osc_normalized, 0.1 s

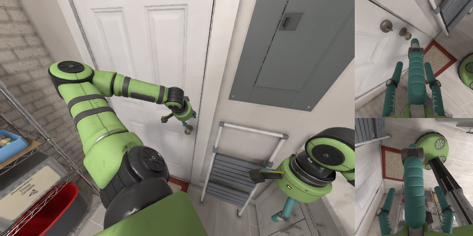R 405 80 1122, 0 0 -100, 0 -100 0, 102. L 356 500 1142, 49 34 -80, 33 -92 -19, 56. Camera 88 78 1525, 35 72 -60, 90 -44 0

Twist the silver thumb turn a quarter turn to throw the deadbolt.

[0.000, 0.000, 0.000, 0.000, 0.000, 0.000, -1.00, 0.055, 0.073, -0.059, 0.040, -0.090, 0.059, -0.10]
